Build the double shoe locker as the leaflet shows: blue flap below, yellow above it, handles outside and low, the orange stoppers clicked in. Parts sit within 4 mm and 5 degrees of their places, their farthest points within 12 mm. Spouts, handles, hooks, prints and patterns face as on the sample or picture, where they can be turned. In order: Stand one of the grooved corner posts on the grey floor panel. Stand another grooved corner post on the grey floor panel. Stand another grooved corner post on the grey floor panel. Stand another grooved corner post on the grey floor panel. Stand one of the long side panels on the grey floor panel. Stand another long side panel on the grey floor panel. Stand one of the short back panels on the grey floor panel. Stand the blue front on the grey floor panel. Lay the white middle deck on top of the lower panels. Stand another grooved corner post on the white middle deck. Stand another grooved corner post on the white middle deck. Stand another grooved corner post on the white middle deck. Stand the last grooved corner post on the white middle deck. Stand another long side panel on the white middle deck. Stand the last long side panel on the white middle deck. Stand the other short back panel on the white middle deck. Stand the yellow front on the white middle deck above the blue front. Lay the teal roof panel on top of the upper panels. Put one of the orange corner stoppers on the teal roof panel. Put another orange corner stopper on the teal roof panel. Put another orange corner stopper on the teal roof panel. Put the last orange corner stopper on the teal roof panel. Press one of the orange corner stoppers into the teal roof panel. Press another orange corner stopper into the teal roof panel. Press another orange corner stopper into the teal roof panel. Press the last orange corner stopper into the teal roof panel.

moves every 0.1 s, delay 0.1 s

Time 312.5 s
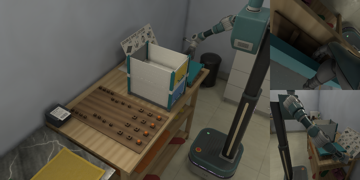C540 R603791697444502417501600502064t515488623i524567626m506566626r491538559l479537555e681709697

R500498499494499504500
R499498499492500506500
R499497500491500506500
R501498498493500505500
R501496496496500503500e458507477
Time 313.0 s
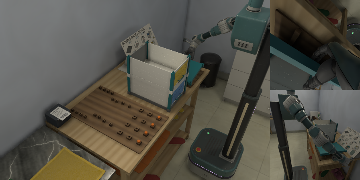C540 R603790698444490418494599491064t515488623i524567626m506567626r491538559l479537555e671714691

R502496496
hold
hold
hold
hold
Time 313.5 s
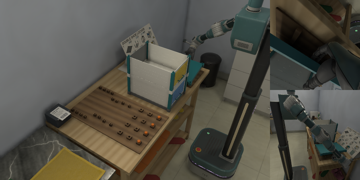C540 R603790698445485418492599488064t515488623i524566626m506566626r491538559l479537555e659716684

hold
hold
R499499498502500498500i500498500e524498513
R497496497504500497500e547494525
R499489492505500497500e559488530
